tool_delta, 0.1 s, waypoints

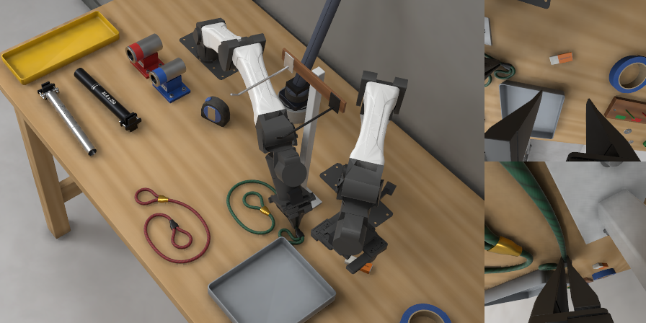R 177 1582 1055, 32 80 -50, 91 -11 40, 6. L 300 1458 917, 1 100 -4, 64 -4 -76, 75. Camera 1597, 3 79 62, 100 -3 0

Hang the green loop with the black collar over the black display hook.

R487500489500498500494
